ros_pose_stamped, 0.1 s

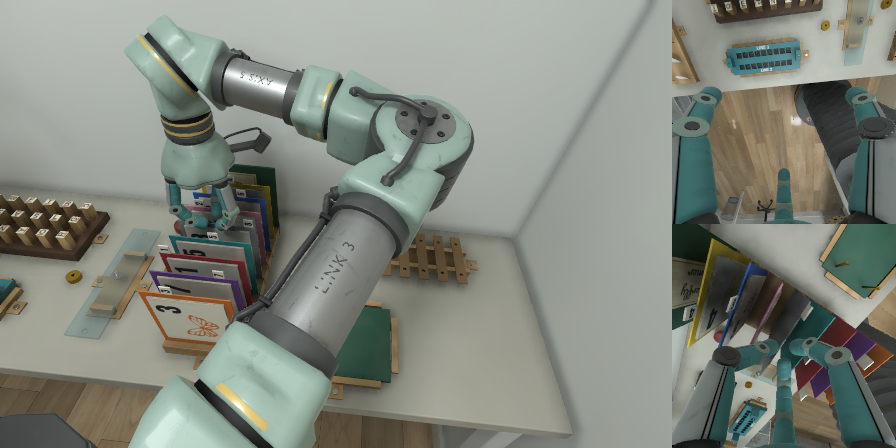R 458 -292 180, 0 0 -100, -91 40 0, 16, tips 0 -16 146, 14 8 146, -14 8 146. L 483 166 328, 0 0 -100, 0 -100 0, 142, tips 0 82 147, 71 -41 147, -71 -41 147. Base. Camera 13 -316 595, 65 -26 -71, -32 -94 5
right_pose: {position: {x: 0.4584, y: -0.2921, z: 0.1803}, orientation: {x: 0.546, y: -0.838, z: 0.002, w: 0.002}}
right_gripper: {position: 0.0163}
right_thumb: {thumb_x: 0.0000, thumb_y: -0.0164, thumb_z: 0.1464}
right_index: {index_x: 0.0139, index_y: 0.0081, index_z: 0.1462}
right_middle: {middle_x: -0.0138, middle_y: 0.0080, middle_z: 0.1460}
left_pose: {position: {x: 0.4834, y: 0.1658, z: 0.3277}, orientation: {x: -1.000, y: 0.000, z: 0.001, w: 0.000}}
left_gripper: {position: 0.1421}
left_thumb: {thumb_x: 0.0000, thumb_y: 0.0820, thumb_z: 0.1466}
left_index: {index_x: 0.0711, index_y: -0.0410, index_z: 0.1465}
left_middle: {middle_x: -0.0711, middle_y: -0.0410, middle_z: 0.1465}
base: {forward: 0.0000, left: 0.0000, turn_left: 0.000}

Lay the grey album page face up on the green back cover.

right_pose: {position: {x: 0.4581, y: -0.2911, z: 0.1588}, orientation: {x: 0.546, y: -0.838, z: 0.002, w: 0.002}}
right_gripper: {position: 0.0162}
right_thumb: {thumb_x: 0.0000, thumb_y: -0.0171, thumb_z: 0.1463}
right_index: {index_x: 0.0142, index_y: 0.0081, index_z: 0.1462}
right_middle: {middle_x: -0.0142, middle_y: 0.0081, middle_z: 0.1462}
left_pose: {position: {x: 0.4835, y: 0.1656, z: 0.3277}, orientation: {x: -1.000, y: -0.001, z: 0.000, w: 0.000}}
base: {forward: -0.0002, left: 0.0001, turn_left: 0.000}
